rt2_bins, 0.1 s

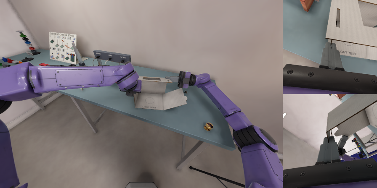R 633 -157 155, 8 100 2, -40 5 -92, 1. L 539 41 135, 57 -7 -82, -12 -99 0, 1. Base. Head 0 42. Camera 133 0 480, 74 0 -67, 0 -100 0

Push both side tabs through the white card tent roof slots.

0 128 128 127 128 120 128 255 128 128 128 128 128 128 254 128 128 128 128 128
